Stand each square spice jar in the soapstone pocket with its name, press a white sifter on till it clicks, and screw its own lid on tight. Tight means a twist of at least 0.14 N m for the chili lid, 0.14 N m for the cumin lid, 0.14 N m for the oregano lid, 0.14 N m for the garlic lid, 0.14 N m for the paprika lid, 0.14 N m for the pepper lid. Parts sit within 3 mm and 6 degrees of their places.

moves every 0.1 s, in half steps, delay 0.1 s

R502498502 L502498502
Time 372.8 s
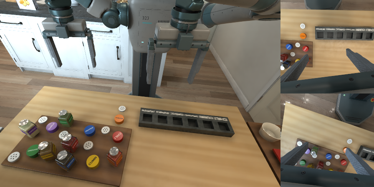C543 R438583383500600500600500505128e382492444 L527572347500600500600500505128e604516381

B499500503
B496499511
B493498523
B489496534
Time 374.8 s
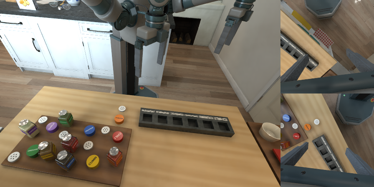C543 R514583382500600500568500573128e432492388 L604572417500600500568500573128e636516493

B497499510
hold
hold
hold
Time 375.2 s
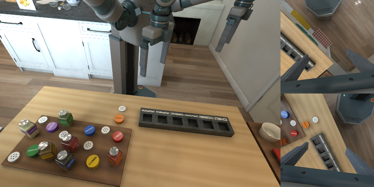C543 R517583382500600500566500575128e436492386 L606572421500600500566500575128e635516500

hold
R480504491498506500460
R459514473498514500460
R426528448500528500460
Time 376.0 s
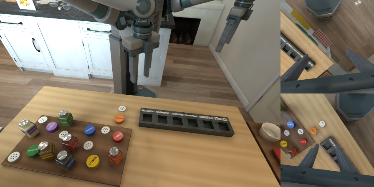C543 R500590370501600500581499558057e420504386 L605572420500600500566500575128e635516499

R365554408498550502500e413574531
R363554408500550504500e431538540
R361554406500552504500e449508542
R359554404498552504500
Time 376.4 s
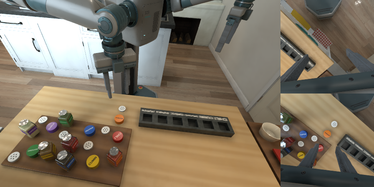C543 R480599355502600501594498534057e404518391 L605572421500600500566500575128e635516500

R357554402498554504500
R355556402498554502500
R357556402498554502500
R365558408498552502500
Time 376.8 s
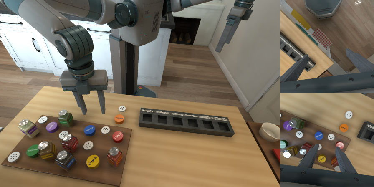C543 R458608339501600501600499505057e398517396 L606572421500600500566500575128e635516500

R377556418496550502500
R402552437496542504500
R431542454498534502500
R457528473498522502500
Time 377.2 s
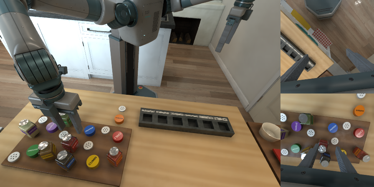C543 R439618327501600501598499479057e397521396 L605572421500600500566500575128e635516500

hold
hold
hold
hold
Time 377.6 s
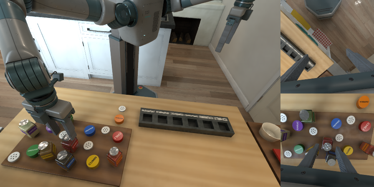C543 R435620324500600500596500472057e397522395 L606572421500600500566500575128e635516500

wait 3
R502494504
hold
hold
R500496504
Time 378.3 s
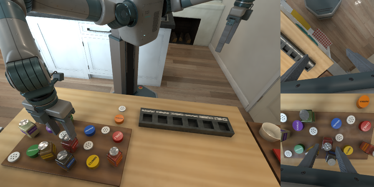C543 R436620324500600500596500472057e397522395 L605572421500600500566500575128e635516500

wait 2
R500514502
R500532502
R500558502
R500570502
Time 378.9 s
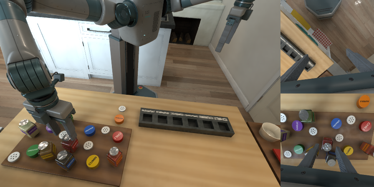C543 R436622324500600500596500472057e397523394 L606572421500600500566500575128e635516500

R500566502
R500550504
R500528504
hold
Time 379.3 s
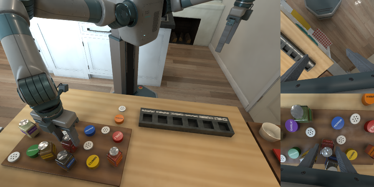C543 R436633324500600500596500472057e398528392 L605572420500600500566500575128e635516500

R500504502
R500500502
hold
hold
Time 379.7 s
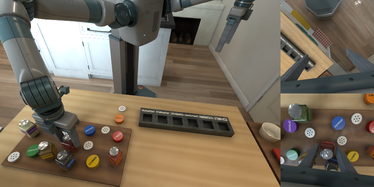C543 R436635324500600500596500472057e398528391 L606572421500600500566500575128e635516500

R500496502500500500460
R500496502500500500460
R500496502500500500460
R500496502500500500490
R500492502500500500490
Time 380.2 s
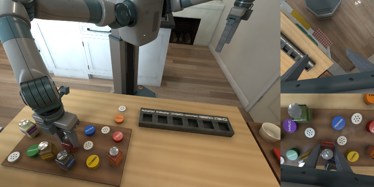C543 R436635324500600500596500472044e398529391 L605572421500600500566500575128e635516500

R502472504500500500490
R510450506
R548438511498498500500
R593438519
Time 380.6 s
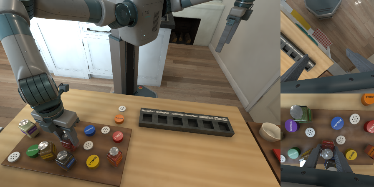C543 R437631324500600500596500472044e398527392 L605572421500600500566500575128e635516500

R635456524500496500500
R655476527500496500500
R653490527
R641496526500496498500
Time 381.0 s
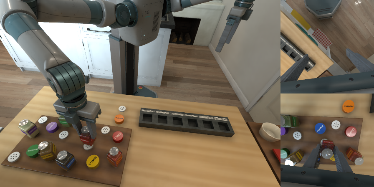C543 R457624328499600500597501474044e401530388 L606572421500600500566500575128e635516500

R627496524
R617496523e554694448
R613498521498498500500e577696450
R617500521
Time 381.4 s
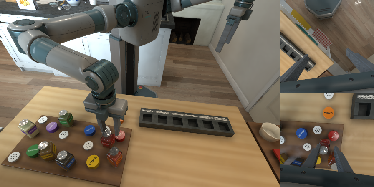C543 R478624331500600500597500476041e406553380 L605572421500600500566500575128e635516500

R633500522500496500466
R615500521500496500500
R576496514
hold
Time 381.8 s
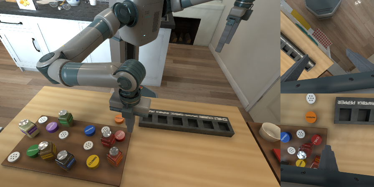C543 R497625334500600500597500477000e422578372 L606572420500600500566500575128e635516500

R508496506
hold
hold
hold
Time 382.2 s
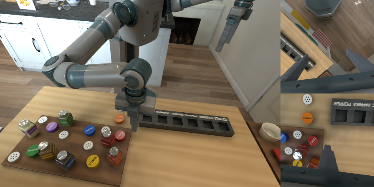C543 R499624334500600500598500478000e426581371 L605572421500600500566500575128e635516500

R492480500500500500540e496484498
R478466499500500500540e482458499
R442464492498502500540e446422512
R408474485500504500521e417402529
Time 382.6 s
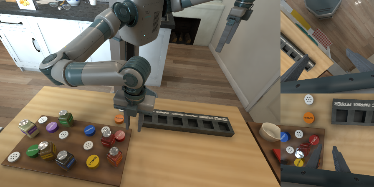C543 R497622334500600500598500478046e425578371 L606572421500600500566500575128e635516500

R385488481500506500500
R381496480500508500500
R401500483500510500500
R426498488500510500500
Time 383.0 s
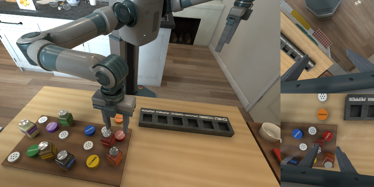C543 R480620330500600500597500475058e411561376 L605572421500600500566500575128e635516500

R456498493
hold
hold
hold
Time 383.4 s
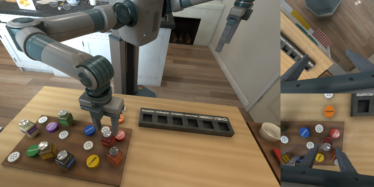C543 R473620329500600500596500471058e405551381 L606572421500600500566500575128e635516500

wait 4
R498498504
hold
hold
R498498504
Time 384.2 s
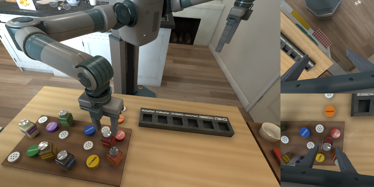C543 R473620329500600500596500471058e405551381 L605572421500600500566500575128e635516500

hold
hold
hold
R498512502
R498532502
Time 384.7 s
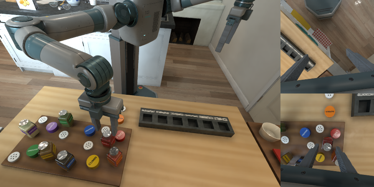C543 R472621329500600500596500471058e405550381 L605572421500600500566500575128e635516500

R498556502
R500568502498500498500
R500564502
R500548502
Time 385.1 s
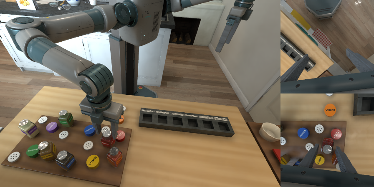C543 R472628329500600500596500471058e405551381 L606572421500600500566500575128e635516500

R500528502
hold
hold
hold
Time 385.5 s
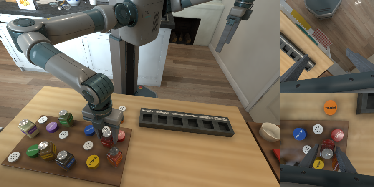C543 R472634329500600500596500471058e405552381 L605572421500600500566500575128e635516500

hold
R498498504500500500460
R498498504500500500460
R498498504500500500460
R500496502500500500490
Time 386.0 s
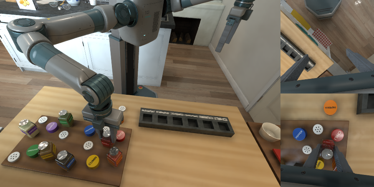C543 R472635329500600500596500471044e405552381 L606572421500600500566500575128e635516500

R500492502500500500490
R500472502500500500490
R502442504
R508400506
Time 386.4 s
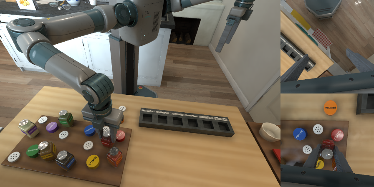C543 R472633329500600500596500471044e405552381 L605572420500600500566500575128e635516500

R524372507500498500500
R564382514
R607412521502496500500
R645456526500494502500
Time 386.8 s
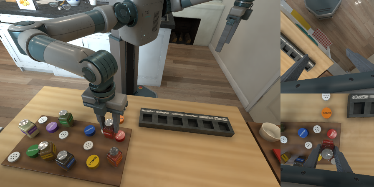C543 R478615330501600500596499472044e406553380 L605572421500600500566500575128e635516500

R669486529500494502500e662634427
R681504533500494502500e666582433
R685510534498494500500e654536443
R685512534498492500500e649498450
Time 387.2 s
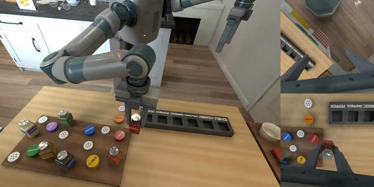C543 R504614334499600501597501475044e429575368 L606572420500600500566500575128e635516500

R683514535498492498500e641480458
R683516535500492498500e641464464
R683516533500494498500e647450470
R683516533500494498500e655460479
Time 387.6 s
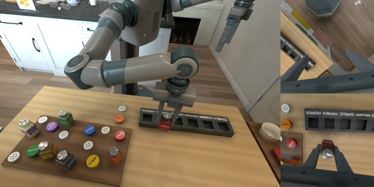C543 R533616339499600501598501479044e452573361 L606572421500600500566500575128e635516500

R681516533498494498500
R681518533498494498500
R681520533498494498500
R683520533498494498500
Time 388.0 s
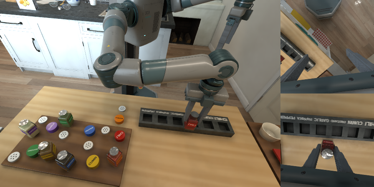C543 R562619343499600500598501482044e477568358 L606572421500600500566500575128e635516500

R683520535498494498500
R673518533498494498500
R659518531500494498500
R629514526500494496500
